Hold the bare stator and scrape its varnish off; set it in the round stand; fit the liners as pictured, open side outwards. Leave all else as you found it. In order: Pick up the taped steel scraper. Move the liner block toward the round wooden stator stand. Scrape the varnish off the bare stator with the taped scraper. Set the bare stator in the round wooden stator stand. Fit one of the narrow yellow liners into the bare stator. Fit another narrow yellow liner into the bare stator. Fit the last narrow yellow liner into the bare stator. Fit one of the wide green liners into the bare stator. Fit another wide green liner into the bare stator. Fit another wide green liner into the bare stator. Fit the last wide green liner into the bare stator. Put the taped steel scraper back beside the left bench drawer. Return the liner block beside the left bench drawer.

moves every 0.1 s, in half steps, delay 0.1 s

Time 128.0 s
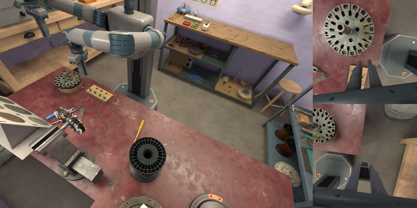C549 R332632490500600501411500546025e305595563 L403664438499600500518500598017e477578398

L613498411500528498500
L611500411500528500500
L609500412498528500500
L601504419498526500500e619518483
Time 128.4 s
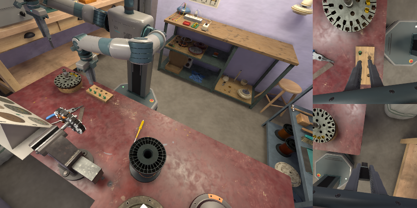C549 R332632490500600500411500546025e305595564 L420664424499600500533500594020e498580392

L590508431499524498500
L568518448500518498500
L547526466
L527534480
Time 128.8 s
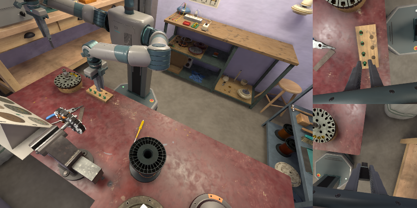C549 R332632490500600501411500546025e305595564 L435665412499600500546500589020e516583389

L514534491
L507524496
hold
hold
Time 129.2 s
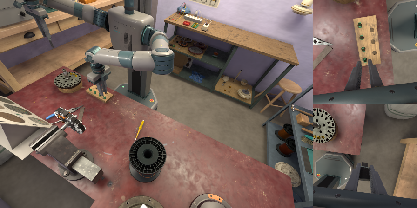C549 R332632490500600501411500546025e305595564 L438671410500600500547500588020e519586388

hold
L501500502
L501506502
L501514502
L504522501
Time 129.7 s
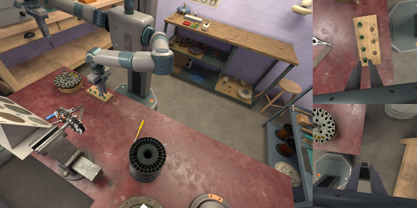C549 R332632490500600501411500546025e305595564 L438671410500600500547500588020e519587388

L504528501
L504528501
L502524500
L502516500
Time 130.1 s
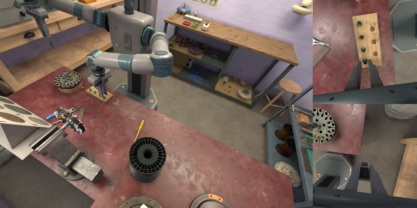C549 R332632490500600501411500546025e305595564 L438675410500600500547500588020e518589388

L502508500
hold
hold
hold
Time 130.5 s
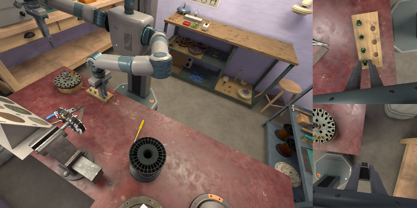C549 R332632490500600501411500546025e305595564 L438678410500600500547500588020e518591387

L502498500500500500488
hold
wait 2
L502492500
L502480500
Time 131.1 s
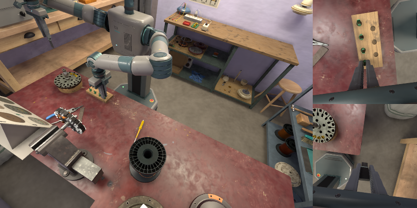C549 R332632490500600501411500546025e305595564 L438678410500600500547500588009e518591387

L502460500e505470505
L502438500e504458509
L494424507500502500500
L481418518500506500500
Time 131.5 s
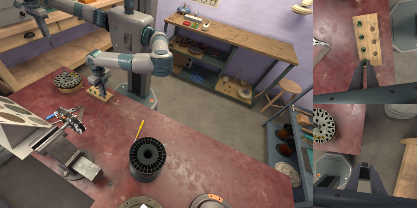C549 R332631490500600501411500546025e305595564 L438673410500600500547500588009e518587388

L457430535500514500500
L430450554500522500500
L408472569500528500500
L395488578500532500500e371490517
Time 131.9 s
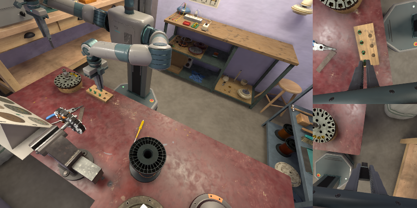C549 R332631490500600501411500546025e305595564 L433662414500600500552500585009e513581390

L388494583500532500500e363494524
L388498585500534502500e364498530
L387498587500534502500e364502536
L388498585500534502500e367506543
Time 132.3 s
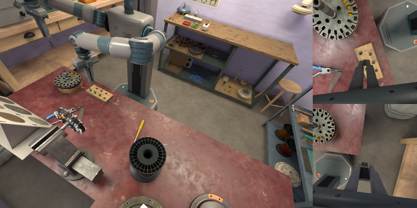C549 R332632490500600501411500546025e305595564 L415660426501600500566500575009e492579393

L393498582500532502500e374508547
L400500575500530502500e386510547
L418502563500526502500
L438508547501520502500
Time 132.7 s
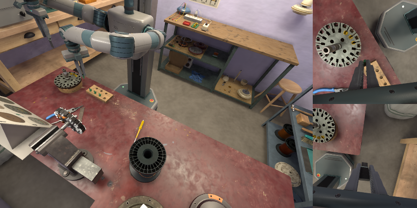C549 R332632490500600501411500546025e305595563 L398660439501600500578500562009e472580400

L460516532
L479522518501506502500
L492522508
L499516504
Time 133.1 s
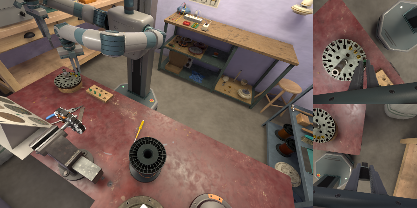C549 R332632490500600501411500546025e305595563 L389663445500600500584500555009e463582404

hold
hold
hold
hold
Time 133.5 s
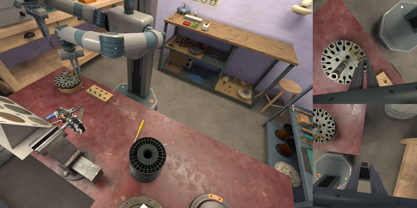C549 R332632490500600501411500546025e305595563 L389665445500600500584500555009e462583404

hold
L502498499
L502500499
L502506499
L502510500
L502514500
L502514500
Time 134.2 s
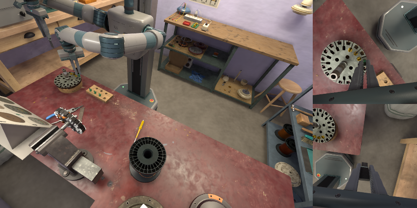C549 R332632490500600501411500546025e305595563 L389666445500600500584500555009e462584404

L502514500
hold
L503506503
hold
